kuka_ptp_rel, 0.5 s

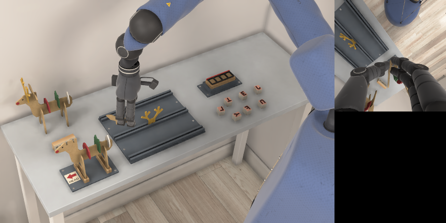R joints 128 15 -110 113 -62 32 71, 619 83 201, -4 6 -100, -47 88 7, 0, tips 0 -11 175, 15 9 177, -15 9 177. Torso joints 544. Camera -151 1002 1416, 40 -59 -70, -79 -61 5

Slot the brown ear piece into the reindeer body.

PTP_REL {A1 -2.57, A2 -9.08, A3 3.92, A4 -11.81, A5 -3.59, A6 -0.39, A7 29.17}
SET_torso({t1 1.1})
